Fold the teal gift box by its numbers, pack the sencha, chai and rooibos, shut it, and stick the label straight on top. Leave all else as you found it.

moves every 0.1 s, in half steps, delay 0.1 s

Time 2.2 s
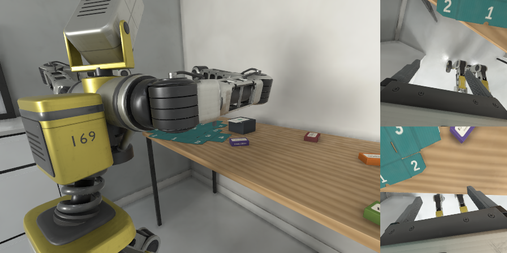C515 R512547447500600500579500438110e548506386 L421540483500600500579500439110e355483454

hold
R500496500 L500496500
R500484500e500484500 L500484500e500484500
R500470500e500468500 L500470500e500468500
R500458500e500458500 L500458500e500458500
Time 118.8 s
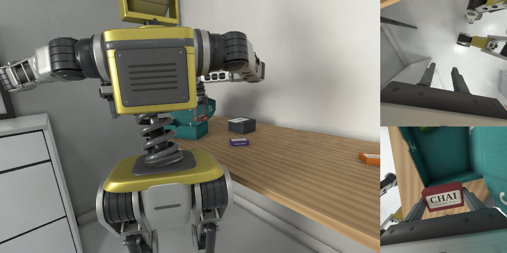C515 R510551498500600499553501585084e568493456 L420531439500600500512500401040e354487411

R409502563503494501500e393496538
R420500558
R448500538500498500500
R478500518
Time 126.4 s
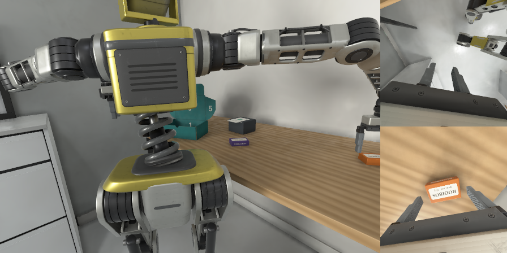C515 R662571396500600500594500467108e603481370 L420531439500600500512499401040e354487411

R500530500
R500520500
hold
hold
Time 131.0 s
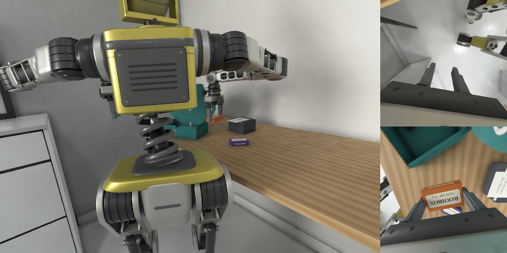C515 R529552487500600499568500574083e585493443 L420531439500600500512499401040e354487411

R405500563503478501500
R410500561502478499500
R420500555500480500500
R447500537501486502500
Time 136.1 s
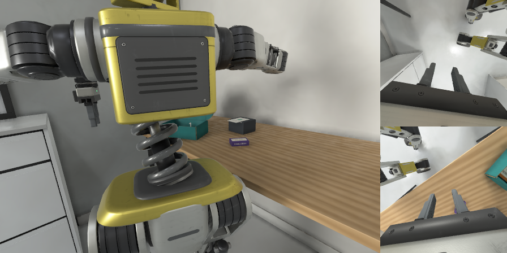C515 R511531433500600500471500596040e582486434 L414531405500600500529500404040e354487365

R500502504 B517500515
B531500529
B542501543
B551502554
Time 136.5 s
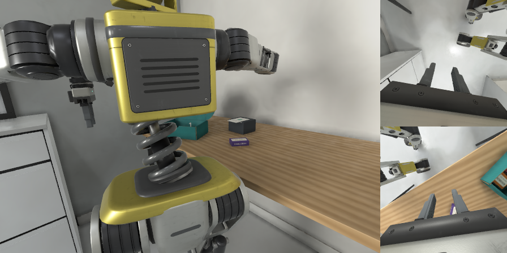C515 R505531440500600500466500594040e576486445 L410531406500600500535500406040e352487364

B557503561
R498500501500498500500 B560504564
B559504563
B554504559
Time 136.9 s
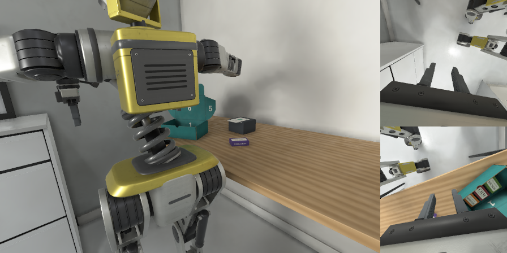C515 R479531466500600500449500586040e548486483 L391531415500600500551500414040e342487363

B547503551
B538502541
B526501528
B512500513
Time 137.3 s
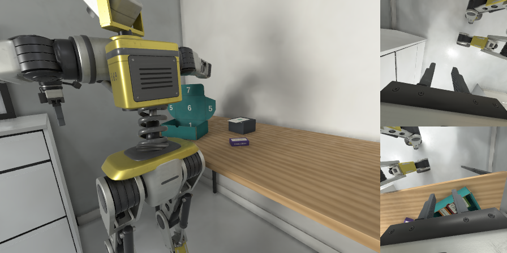C515 R452531484500600500436500577040e518486511 L373531420501600500564499423040e334487360

R504498498501502502500 L504498498 B502500500
B499500489
R502500499500500500500 B501500480
B504499472
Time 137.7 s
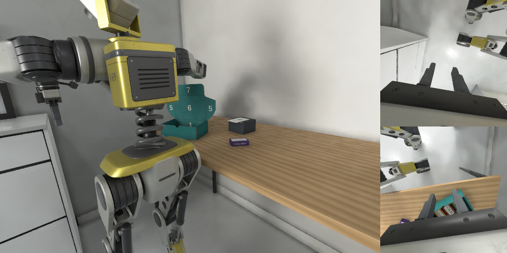C515 R449531486500600500436500576040e515486514 L372531421501600500565499424040e332487361

L499500503 B506499463
B507500455
B508500448
R500500500 B508500442
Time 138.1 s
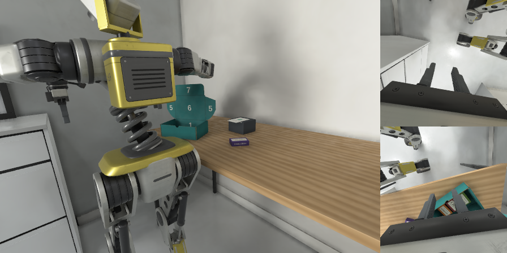C515 R458531488500600500444500583040e526486509 L373531432501600500556499417040e328487377

L501500502 B509500435
B510499430
B510499426
B510499423
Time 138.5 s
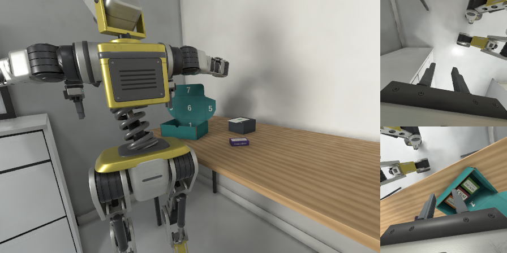C515 R473531489500600500461500592040e544486496 L379531451501600500539499408040e324487406

R502500499 B510499421
B511499421
B511500421
B511500421
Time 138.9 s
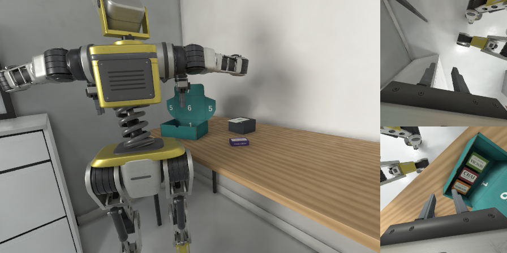C515 R492531486500600500485500599040e563486476 L392531472500600499515499401040e327487441

L500500500 B510499423
B509499427
B509499431
B509499436
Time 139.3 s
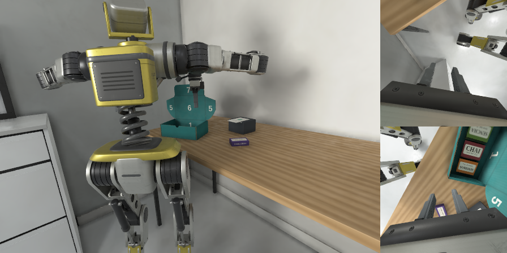C515 R509531479500600500508500600040e575486452 L408531489500600499492499400040e338487475

B508500442
B507500449
B506500457
B505500465
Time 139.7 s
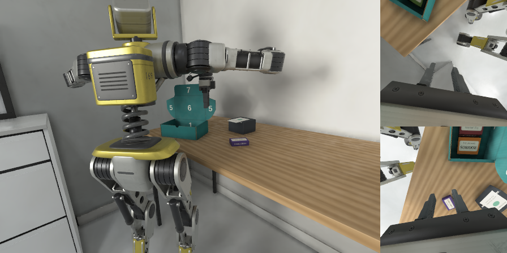C515 R521531471500600500526500596040e581486433 L423531499500600499474499404040e352487498

B503500473
R498500501 L497500499 B502500482
B501500491
hold
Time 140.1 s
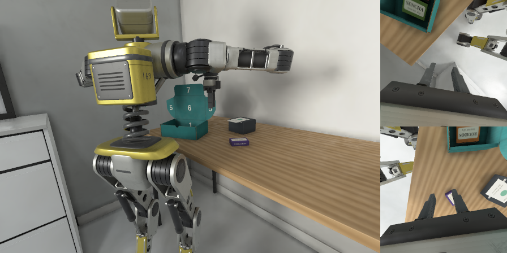C515 R525531466500600500535500594040e582486423 L431531503500600499465499406040e360487508

hold
hold
hold
R500498504502500504503 L503502505498500496500
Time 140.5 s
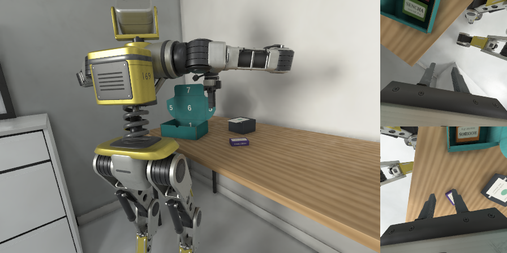C515 R526531466500600500535500594040e582486423 L431531503500600499465499406040e360487508

R504490529508502520500 L513506538492498477500
R509482556516506539500 L525510573486496456500
R511476569522508547500 L528510589483496446500
R512474570523508549503 L530508592484496443500
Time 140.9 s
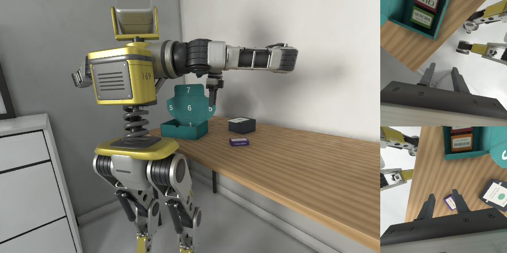C515 R526529473485599506537500593043e583485417 L434532511517598493466500406040e354488503

R514474570523506549500 L529508595483494441500
R514472570523506549500 L528506596483494441500
R515470571523508549500 L528504596484494443500
R515470571523508549504 L529504598485494445500
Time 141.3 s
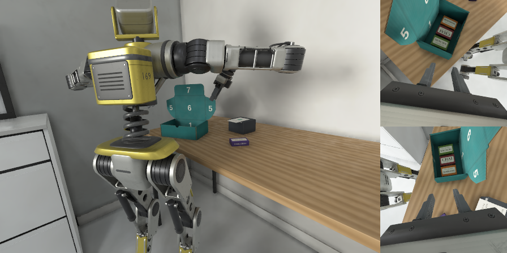C515 R529523488451584524542499591046e584486409 L440534531557580482470500405040e351491499

R512470575522508547500 L534506604487490453500e553546536
R505470583520508543500 L542510611489486463500e571544546
R485480592516504530500 L553514610495484478500e581532548
R469490591507502514500 L563516598500482491500
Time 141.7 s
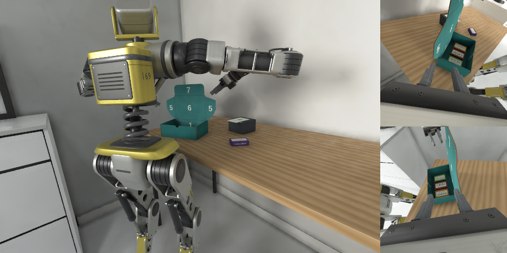C515 R532517505428556540548500588050e583491412 L448536554582553480476500403040e362501506

R474496559e490510555 L579512556
Re498496517 L584506510
L562500493
L530500493
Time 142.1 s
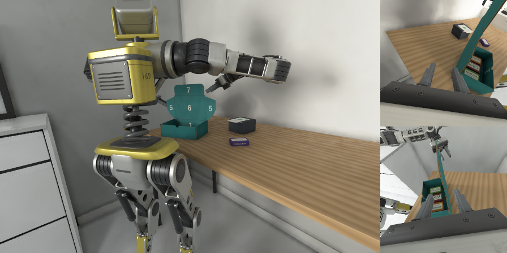C515 R527515518424550542549500587050e581494424 L464538567586550486484500401040e378505514

hold
L502502499
hold
hold
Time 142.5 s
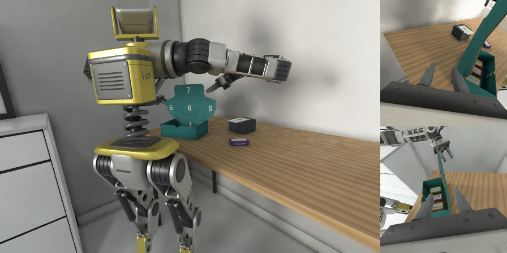C515 R528515518425550542549500587050e581494424 L468539566586550487484500401040e380505514

R462500522501500502495
R426500543501500502475 L498500501
R424500544
R446498530499500498475
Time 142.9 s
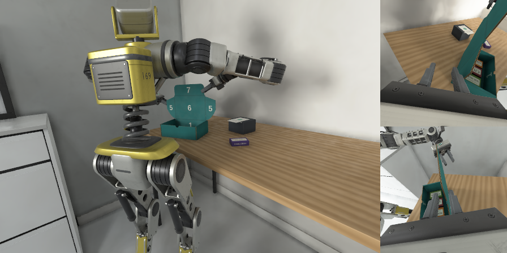C515 R517515524424550542549500587025e579496430 L467539567586550487484500401040e380505514

R473500514
hold
R500500500
L499500498500502500505
L495500482500512500500
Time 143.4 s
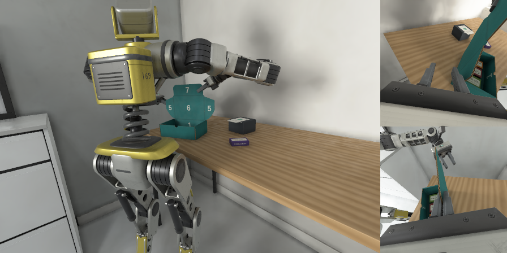C515 R512515527424550542549500587002e577496436 L467539567586550487484500401040e380505514

L492498463500522500510
L489500454500530500500
L491500448500536500500
L504500444500534500500
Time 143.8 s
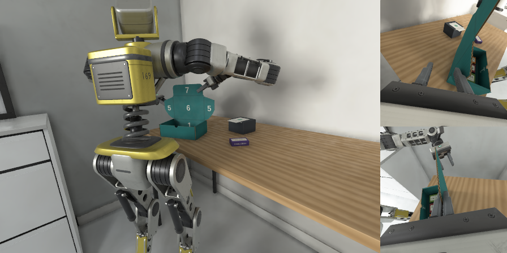C515 R512515526424550541548500588002e577496436 L466538560583550474470501405051e380505514

L518500439498528501500
L534502439498516501500e500502500
Re503496496 L545502447500506500500
L550504458
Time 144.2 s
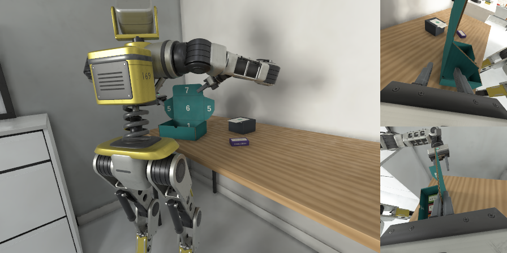C515 R512515526423550540547501588002e577497436 L469538548576550458452500412051e382505515

L556500469499500498482
L551500480
L543500491500498500468
L530500498
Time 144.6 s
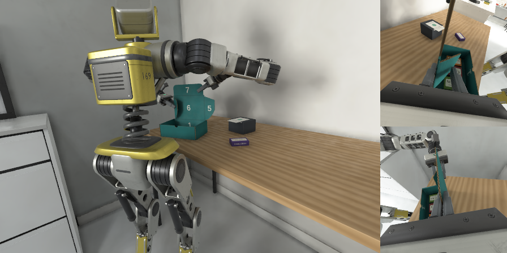C515 R513515527425550542549500587002e577496436 L479539541576550457451500413034e385507515

L519500501500500500488
L509500504
R496500502501502502523 L507500505
R500502500
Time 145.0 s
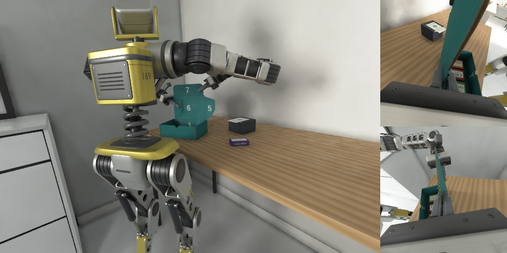C515 R513515526424551541548500588002e577496436 L483539541575550457451500413009e388507516

R511502494501502502529
R550500474
R585500460500504500504e521490437
R604506475500514500500e519486438
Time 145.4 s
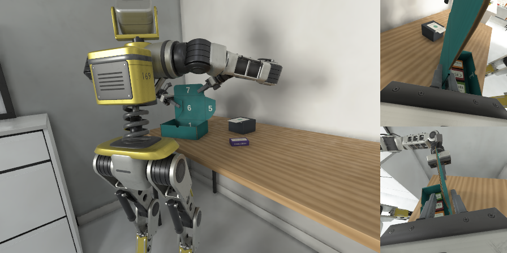C515 R517515524424550542549500587036e579496432 L484539542576550458451500413009e389507516

R606518499500526500500e513490448
R589544519500536500500
R564572527500538500500
R526596520500530500500
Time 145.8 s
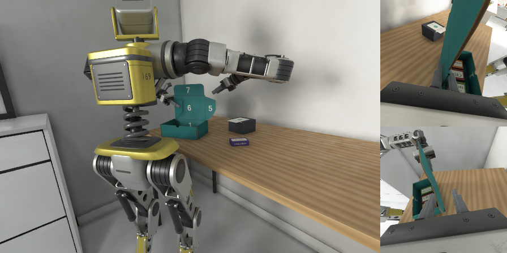C515 R539520522433550555564500577040e582495420 L484539542576550458451500413009e389507516

R497600506500518500505
R478562489500498500500
R471520475499482498507
R466502466499470498500
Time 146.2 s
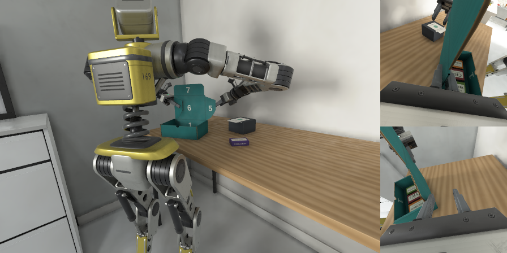C515 R540538524440550563573500569045e580501418 L484539542576550458451500413008e389507516

R459500465500466500500
R450500474500468500500e496504518
R439500482500470500500e495502525
R432500495500482500500
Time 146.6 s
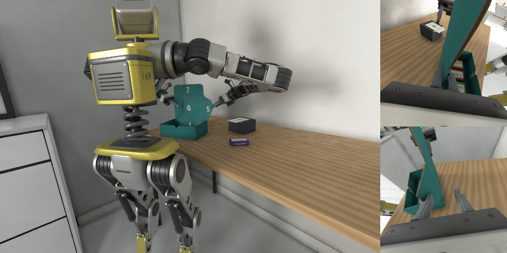C515 R532538517428550548556500583052e580502420 L484539541575550456449500414009e389507517

R433502506
R438502519
R443500530500500500482
R457496534
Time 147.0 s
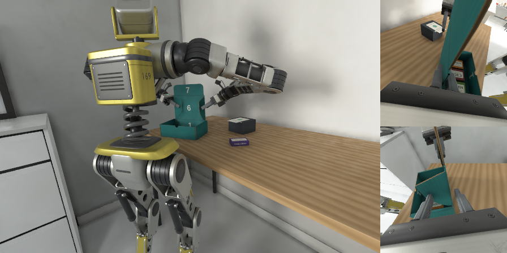C515 R518539518424550542549500587052e578504426 L484539542575550457451500413008e389507516

R470500529500500500460
R483500523
R488500515500500500487
R496500509
